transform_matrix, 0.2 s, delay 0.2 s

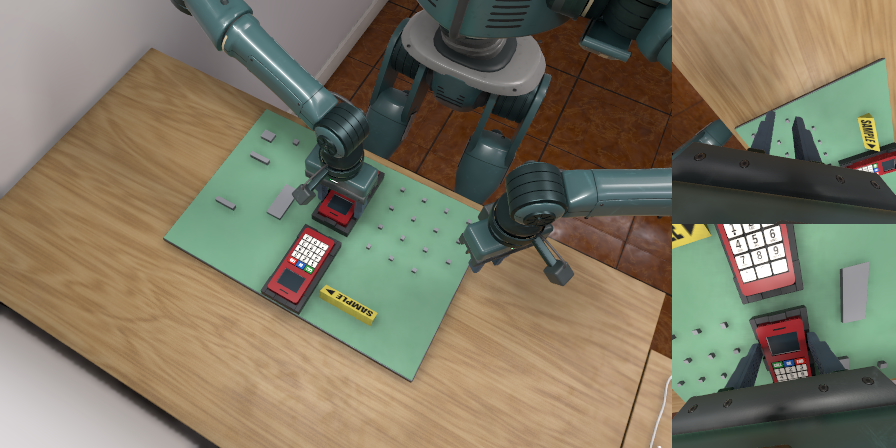R 409 -59 48, 0 1 -100, 0 -100 -1, 64. L 419 203 114, 0 0 -100, 77 -64 0, 26. Base. Camera 791 139 838, -39 -21 -90, -49 87 1
right matrix: 1.000 -0.004 -0.002 0.409 -0.004 -1.000 0.013 -0.059 -0.002 -0.013 -1.000 0.048; gripper: 0.064
left matrix: 0.643 0.766 0.003 0.419 0.766 -0.643 0.000 0.203 0.002 0.002 -1.000 0.114; gripper: 0.026
base: 0.000 0.000 0.000

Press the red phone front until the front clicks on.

right matrix: 1.000 -0.004 0.000 0.394 -0.004 -1.000 0.000 -0.059 0.000 0.000 -1.000 0.060; gripper: 0.050
